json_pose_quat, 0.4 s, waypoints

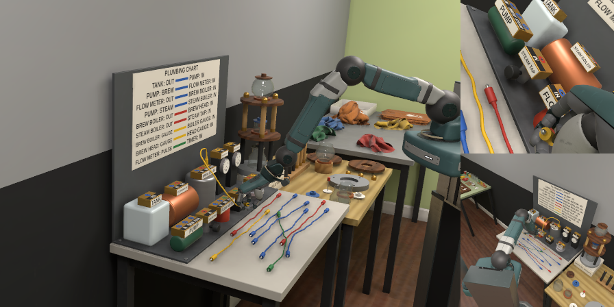R 682 -119 56, 3 -5 -100, 99 -15 4, 0, tips 12 45 105, 20 46 107, 7 46 62. Base. Camera 1185 1619 777, -23 -93 -27, -97 22 6
{"arm": {"position": [0.682, -0.119, 0.056], "rotation": [0.030, 0.759, 0.651, -0.004], "gripper": 0.000, "thumb": [0.012, 0.045, 0.105], "index": [0.020, 0.046, 0.107], "middle": [0.007, 0.046, 0.062]}, "base": [0.000, 0.000, 0.000]}

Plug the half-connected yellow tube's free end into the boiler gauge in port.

{"arm": {"position": [0.689, -0.107, 0.026], "rotation": [0.003, 0.770, 0.638, 0.002], "thumb": [0.021, 0.065, 0.091], "index": [0.024, 0.031, 0.093], "middle": [0.007, 0.045, 0.063]}}
